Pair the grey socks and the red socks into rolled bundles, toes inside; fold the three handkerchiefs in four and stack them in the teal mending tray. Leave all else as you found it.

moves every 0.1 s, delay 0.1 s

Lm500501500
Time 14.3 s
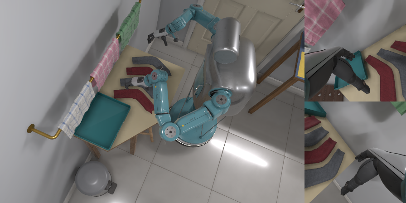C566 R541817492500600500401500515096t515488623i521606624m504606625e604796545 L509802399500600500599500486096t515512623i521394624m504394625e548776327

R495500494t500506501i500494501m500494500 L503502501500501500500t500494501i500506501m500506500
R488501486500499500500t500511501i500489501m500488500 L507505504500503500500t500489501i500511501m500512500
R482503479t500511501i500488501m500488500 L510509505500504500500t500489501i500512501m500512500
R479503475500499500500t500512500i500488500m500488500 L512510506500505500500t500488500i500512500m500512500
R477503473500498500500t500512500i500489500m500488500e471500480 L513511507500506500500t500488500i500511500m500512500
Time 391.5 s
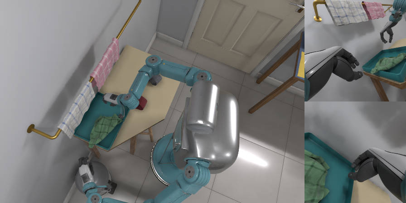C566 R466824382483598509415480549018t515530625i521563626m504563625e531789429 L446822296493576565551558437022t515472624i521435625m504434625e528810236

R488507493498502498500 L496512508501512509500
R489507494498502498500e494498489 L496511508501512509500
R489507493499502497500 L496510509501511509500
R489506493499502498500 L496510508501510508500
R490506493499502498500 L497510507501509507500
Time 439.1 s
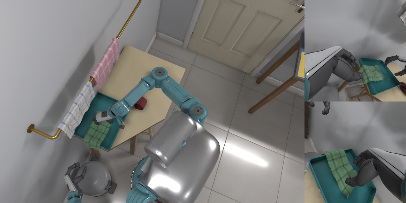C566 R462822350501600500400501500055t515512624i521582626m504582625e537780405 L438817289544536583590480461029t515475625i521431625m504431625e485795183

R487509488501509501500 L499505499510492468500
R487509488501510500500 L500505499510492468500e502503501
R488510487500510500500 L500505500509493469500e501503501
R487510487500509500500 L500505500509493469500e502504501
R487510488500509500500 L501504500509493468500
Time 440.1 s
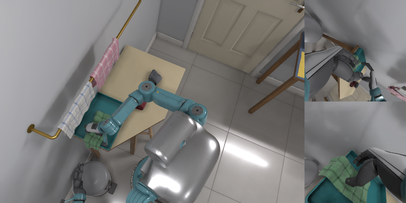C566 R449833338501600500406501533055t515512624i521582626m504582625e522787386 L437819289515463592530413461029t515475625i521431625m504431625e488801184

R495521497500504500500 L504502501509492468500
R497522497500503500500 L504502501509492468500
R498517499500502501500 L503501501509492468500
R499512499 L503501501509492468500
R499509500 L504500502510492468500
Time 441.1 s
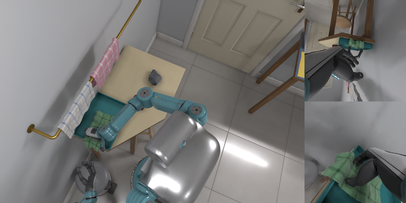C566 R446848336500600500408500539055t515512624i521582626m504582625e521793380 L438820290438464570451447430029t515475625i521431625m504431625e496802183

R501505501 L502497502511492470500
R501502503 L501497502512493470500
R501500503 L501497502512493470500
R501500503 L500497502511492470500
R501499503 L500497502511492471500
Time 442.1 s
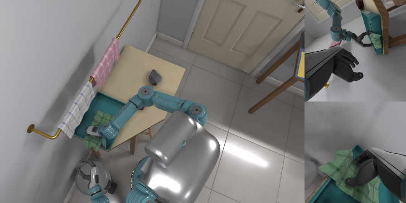C566 R447846338500600500407500537055t515512624i521582626m504582625e522793382 L437820290416528546464534413029t515475625i521431625m504431625e502806184

R500484499501494498500e497487504 L497497500506500483500
R501485498501491496500 L498498500503503487500
R501485497502490494500 L498499499500506490500
R500485496503490494500 L498499498497508493500
R501485496503490495500 L498500498495510495500
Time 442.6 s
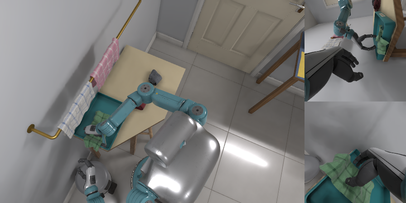C566 R448838338506600503403506524055t515512624i521582626m504582625e520787383 L437819290428547552471548417029t515475625i521431625m504431625e495800182

R501485496502490495500 L498500499494511495500
R501486497502490495500 L497500501493512495500
R501487496503490495500 L497501503492513496500e464454507
R502491496503490496500 L498503506493512496500
R501494495502491497500 L498505506494510495500
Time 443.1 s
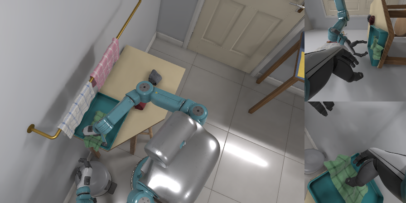C566 R449830336514599510401514507055t515512624i521582626m504582625e518781382 L436820291445559559457540419029t515475625i521431625m504431625e477775181

R501496495502491497500 L497506505494509495500
R502496494503490497500 L496509506496508491500
R502495494503489497500 L496512509500506487500
R502495493503488497500 L495513510503504484500e473492519
R503496493503487497500 L494514510506502483500e470487524
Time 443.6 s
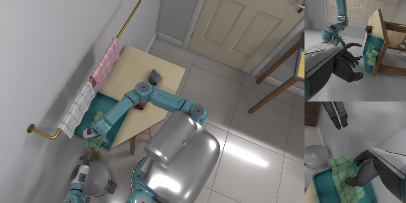C566 R450828333517597517402519489055t515512624i521582626m504582625e516778380 L435825295464570562452544424029t515475625i521431625m504431625e466770188

R503496493504487497500 L493514510507502482500e468484530
R503496493504487497500 L492514510507502481500e468488535
R503496493504488497500 L493514511507503481500e469492539
R503495493504488498500 L494514510506503482500e473497539
R502497495502492499500 L496509507504502488500e483500527
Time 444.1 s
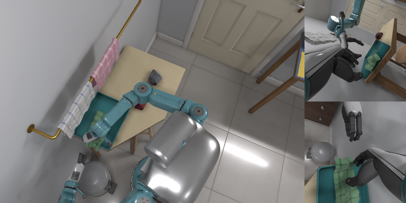C566 R451826330517594528409526469055t515512624i521582626m504582625e515775378 L433833301491570571467566432029t515475625i521431625m504431625e450764205

Le493500512
R500500500
hold
hold
R500501498501499500500t500495500i500504500m500504500 L504499495499496498500t500505500i500496500m500495500e505498491
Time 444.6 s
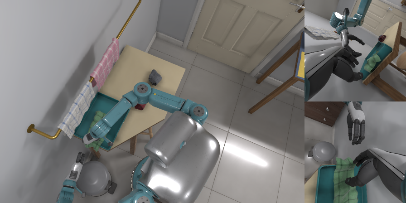C566 R451825329516594530410527464055t515512624i521582626m504582625e514774377 L433834302498568573471569434029t515475625i521431625m504431625e446764212

R501502496502498499500t500491500i500508500m500509500 L509498490498491496500t500507500i500494500m500494500e511495482
R502502494503497499500m500508500 L512497486498488495500t500506500e516496475
R502502493503496500500 L513496485498488495500e521500470
R501504493503496500500 L514497485497487494500
R501503493503496500500 L516496485497487494500
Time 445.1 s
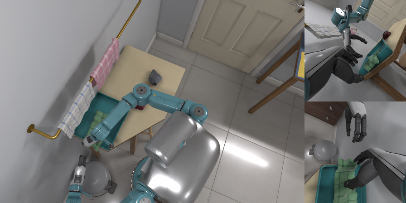C566 R452826327516593534413529461071t515504624i522589626m504590625e513774375 L437833296490572569489568428041t515482625i521425625m504425625e452763202

R502504492504495499500 L518496485498487494500
R502504492504495499500 L516496486498486494500
R502505492504495499500 L512497485498485494500
R502506493504495500500 L512497485497487494500
R501507494504495500500 L512497486498488495500
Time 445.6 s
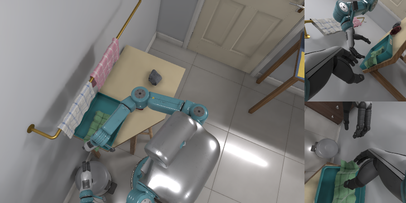C566 R453828323514590542417533456072t515504624i522590626m504590625e512774371 L445831288482576562515565425042t515482625i521425625m504425625e478779181

R502507493505494499500 L510498489499490495500
R502507493505494499500 L502504498502497497500
R501507494504494499500 L493511508504505499500
R500509494504494499500 L488515513506509500500
R501509495505494499500 L487515514507510500500
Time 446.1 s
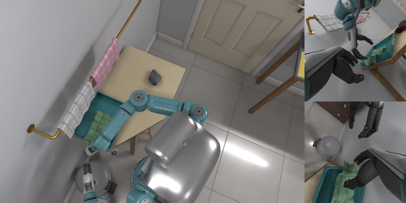C566 R453832320510586550422538450072t515504624i522590626m504590625e510775366 L446833287482576563522565428042t515482625i521425625m504425625e486784178

R502507495504495500500e499507493 L488513513508509500500
R501507497503495500500e500509495 L489512511507508501500
R501508497503495500500e500509494 L490512512506508501500
R501508497504495500500e500508493 L489512515507510500500
R501510497505495499500e500509492 L489513518509511500500
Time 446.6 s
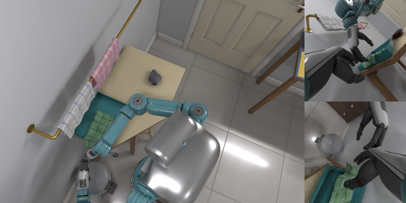C566 R453836318505582557427542446072t515504624i522590626m504590625e510778362 L441840294493567574511574434042t515482625i521425625m504425625e472788187

R500510498505495499500e500510493 L489513520509512500500
R501510497504494499500e501510494 L490511521509512500500
R501510496503494499500e501510494 L491508523509512500500i500495501
R501509496503494500500m500504500e501509493 L494507523509512500500i500493501
R500510499504495500500e502510495 L493507521509511501500i500498500
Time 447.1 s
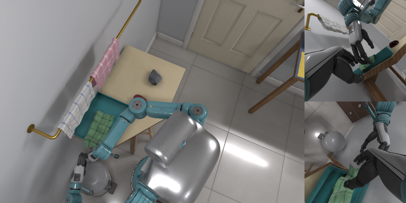C566 R454841317501577563433548443071t515504624i522590626m504590625e510783359 L436845305511553584498584446042t515482625i521425625m504425625e466805202

R500509500504496499500e502509495 L494506520508511501500
R501509500503496499500m500499500e502509496 L495505519507510500500i500501500
R500507500503496500500m500499500e502509497 L495503518507509500500
R501507500503497500500e502509497 L497502517507508500500
R501506501502498500500e502507499 L498501515506507500500
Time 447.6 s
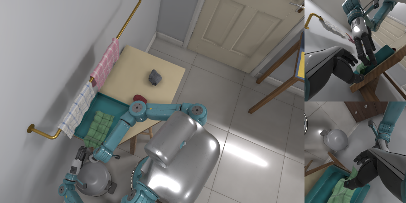C566 R454845317497573568438552441072t515503624i522590626m504590626e511788357 L435847315527541587489591461042t515482625i521425625m504425625e461815222

R501503504e502504503 L500500511
R502501506 L502499509
R504500508 L504499509
R504500509 L504499510
R503500510 L505500511
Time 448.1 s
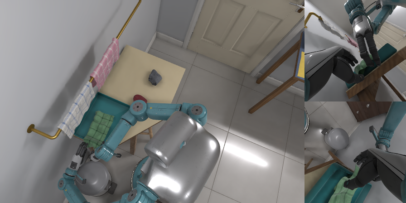C566 R455846320496573569439553441072t515503624i522590626m504590626e512790359 L436847321531537587487593465042t515482625i521425625m504425625e459817232

R503500509 L504499510
R503500508 L503499509
R503500506 L502499507
hold
R500500501
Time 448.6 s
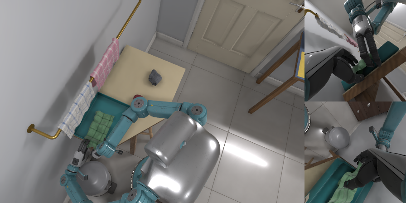C566 R457846324496573569439553441072t515503624i522590626m504590626e513791363 L437847326531538587487593465042t515482625i521425625m504425625e460818233

hold
hold
R499497499t500502500m500498500
R497495498t500506500i500496500m500495500
R497495498
R497496498t500505500m500495500
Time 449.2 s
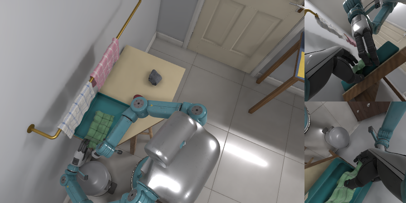C566 R456845324496573569439553441066t515506624i521588626m504587626e513790363 L437847326531538587487593465042t515482625i521425625m504425625e460818233

R498495498t500505500i500496500m500495500
R498495497t500505500i500496500m500495500
R497495497t500505500i500496500m500495500
R497495497t500504500i500495500m500495500
R497495497t500504500i500495500m500494500
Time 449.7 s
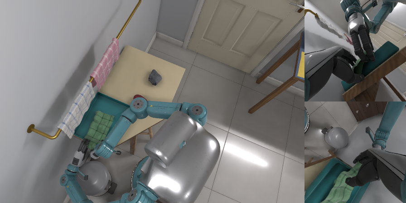C566 R454843322496573569439553441053t515513624i521582626m504580626e512789361 L437847326531538587487593465042t515482625i521425625m504425625e460818233

R498496497t500504500i500495500m500494500
R498496497t500504500i500495500m500494500
R497497497t500504500i500494500m500494500
R497498497t500504500i500494500m500494500
R497498497t500504500i500494500m500494500
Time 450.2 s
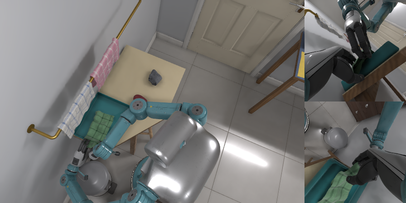C566 R453841321496573569439553441038t515519624i521574626m504571626e511787360 L437847326531538587487593465042t515482625i521425625m504425625e460818233

R498498497t500504500i500494500m500494500
R498499496t500504500i500494500m500494500
R498499496t500504500i500494500m500494500
R497499497t500504500i500494500m500494500
R497499498t500504500i500494500m500494500
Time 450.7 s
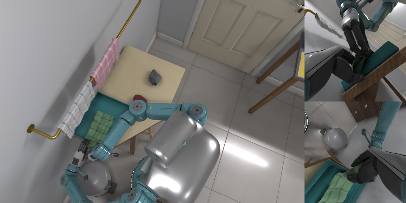C566 R452840319496573569439553441024t515525624i521565626m504562626e511787357 L437847326531538587487593465042t515482625i521425625m504425625e460818233

R498500497t500505500i500493500m500494500
R498501497t500505500i500493499m500494499
R498501497t500505500i500493499m500494499
R498500498t500505500i500494500m500494500
R498500498t500505500m500495500
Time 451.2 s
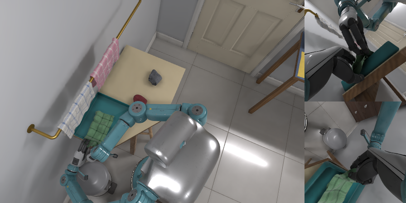C566 R450840318496573569439553441008t516531624i521555625m504553625e510787355 L437847326531538587487593465042t515482625i521425625m504425625e460818233

R498500498t499505500i500495500m500495500
Rt499505500i500494499
Rt500505500
Rt500506500
R501498501499499500500t500507499
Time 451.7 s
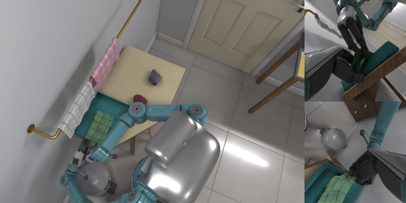C566 R450840317496573569439553441000t515537625i522549625m504548626e510786354 L437847326531538587487593465042t515482625i521425625m504425625e460818233

R501495502498499501500t500508499
R502492503497498501500t500506498i499497499m500497499
R502491504497498501500t501510497i499494498m500496498
R502490504497498502500t501514495i498491496m501495497
R502491504497499502500
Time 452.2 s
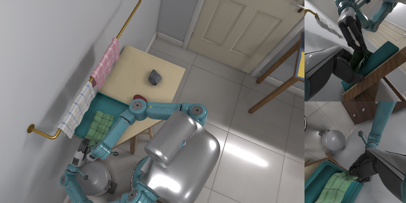C566 R451837318493575565440549437000t515538625i522550625m504547626e511786358 L437847326531538587487593465042t515482625i521425625m504425625e460818233

R502492503497499501500
R502493503497499501500m500495498
hold
R500499501
hold
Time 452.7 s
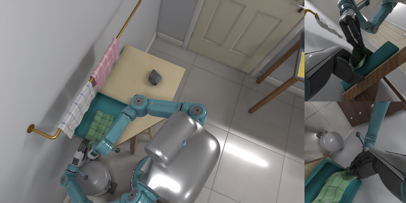C566 R451833319490578562440545434000t515539625i521550625m504547626e512786364 L437847326531538587487593465042t515482625i521425625m504425625e460818233

hold
hold
R500502498501500499500 L502496498t500495500i500505500m500504500
R499505497502501499500 L503491496
R499508495503501499500 L503491496t500495500i500505500m500504500
R499509495504502499500 L501494497t500495500i500506500m500504500
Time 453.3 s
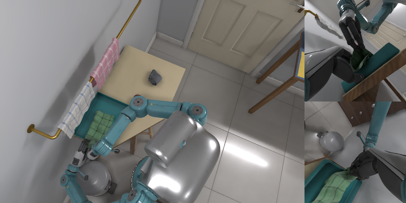C566 R451834319491577563440546435000t515539625i521550625m504547626e511786362 L438845325531538587487593465036t515479625i521428626m504428625e460817231

R499509495503502498500 L500497498t500496500i500505500m500504500
R499508495503502498500 L499498498t500496500i500506500m500504500
R499507495503501498500 L500498498t500495500i500506500m500504500
R499506495503501499500 L500498498t500495500i500506500m500504500
L499499498t500495500i500506500m500504500
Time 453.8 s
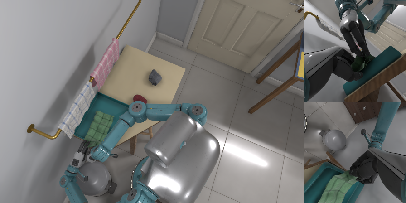C566 R451839316495573568440552440000t515539625i521550625m504547626e510786355 L438843324531538587487593465023t516473625i521436626m504433625e460817229

L499500498t500495500i500506500m500504500
Ri499490497 Lt499495500i500506500m500504500
L500501499t499495500i500506500m500504501
L500500498t500495499i500506499m500505500
L500500498t500495500i500507499m500505500
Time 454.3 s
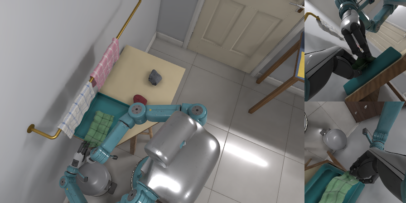C566 R451839316496572569439553441000t515539625i521550626m504547626e510786353 L438843323531538587487593465008t515465625i521445626m504439625e460816228

Lt500495500i500506499m500506500
R500501500 Li500505499m500505500
Lt500494500m500505500
Lt500492499m500506499
Lt501496499i500502499m500506500
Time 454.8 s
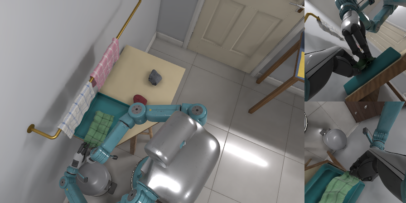C566 R450840316496572569439553441000t515539625i521550626m504547626e510787353 L438843322531538587487593465000t515463626i522450626m504447626e460816228

Lt501494498i499503499m500502499
Lt501489497i499506498m500503498
Lt502484495i499508497m500503497
Lt502483495i499510497m500504498
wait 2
R501497502499500500500 L500497502498500501500m501504498
